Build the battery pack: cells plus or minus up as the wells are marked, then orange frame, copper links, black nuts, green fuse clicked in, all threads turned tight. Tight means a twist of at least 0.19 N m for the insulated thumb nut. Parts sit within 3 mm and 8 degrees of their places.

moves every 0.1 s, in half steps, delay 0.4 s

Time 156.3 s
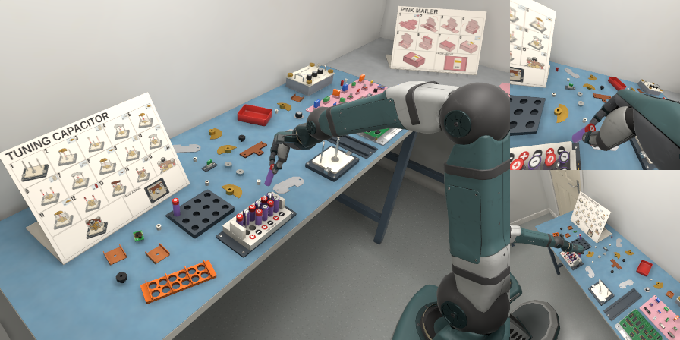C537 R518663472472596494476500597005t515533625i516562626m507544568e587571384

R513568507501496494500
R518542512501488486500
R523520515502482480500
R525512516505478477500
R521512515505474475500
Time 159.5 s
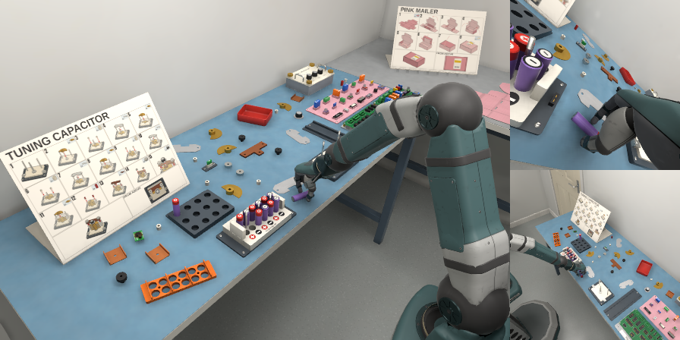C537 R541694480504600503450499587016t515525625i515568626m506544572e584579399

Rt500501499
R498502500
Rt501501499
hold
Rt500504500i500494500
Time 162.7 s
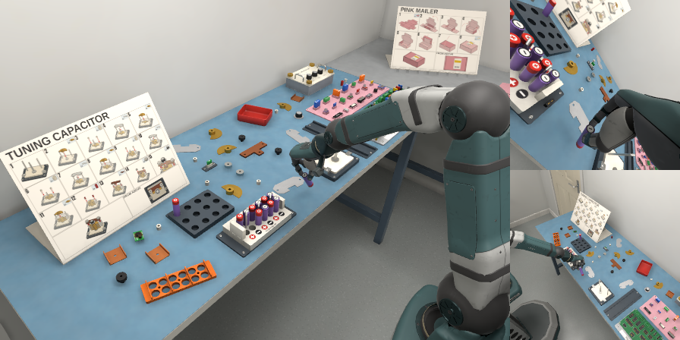C537 R541675479519596520426500568007t515530625i515560626m506544571e588573388

R499488496521474486500
R501488496523476487500
R501488496525478489500
R501486496525480489500
R501486496525482489500
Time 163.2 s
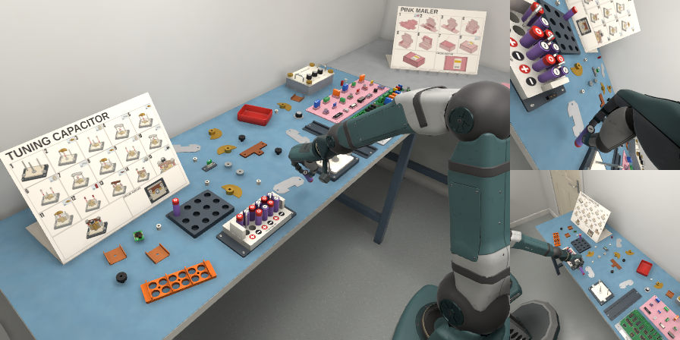C537 R541672479523590538415500552007t515530625i515560626m506544571e589571385

R501488496520486494500
R499486496509494498500
R493476492493504503500
R488464487480510508500
R483462476471514510500
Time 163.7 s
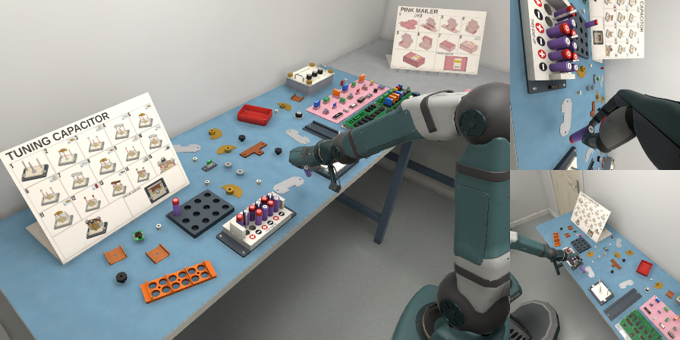C537 R541668479522576562406500534007t515530625i515560626m506544571e591570381

R474470460469514512500
R461480443469512512500
R450490426470512514500
R447496421470514514500
R449496424470516514500
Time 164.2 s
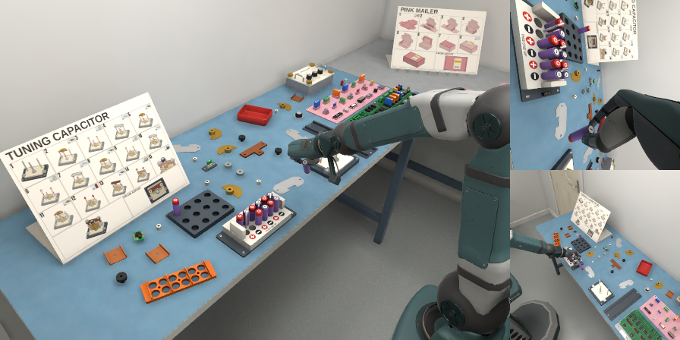C537 R538661476521582554407500537007t515530625i515560626m506544571e593568376

R450496426472518516500
R450498426474518517500
R453498424474518517500
R454498429476520517500
R460498438481516514500
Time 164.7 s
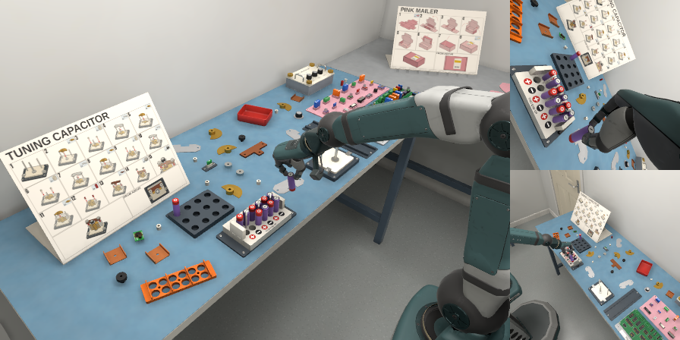C537 R526659456515595527413500549007t515530625i515560626m506544571e594567370

R469500453485512511500
R481502473
R492500490498502502500
hold
R498500498500500500500
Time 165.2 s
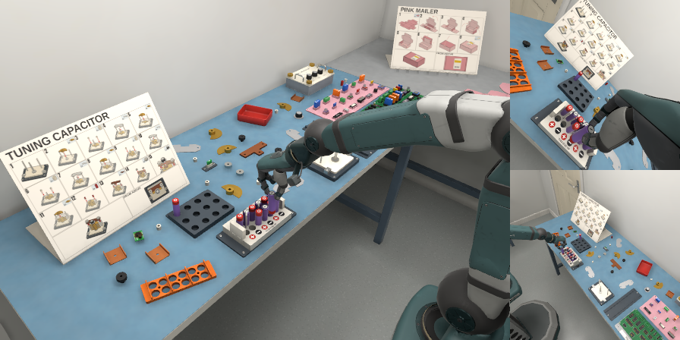C537 R514658437503600504423500563007t515530625i515560626m506544571e596567366

hold
R500500500
Rt502507498i501494498m500500498
Rt502509497i501492497m500500497
Rt501510497i501491497m500500497
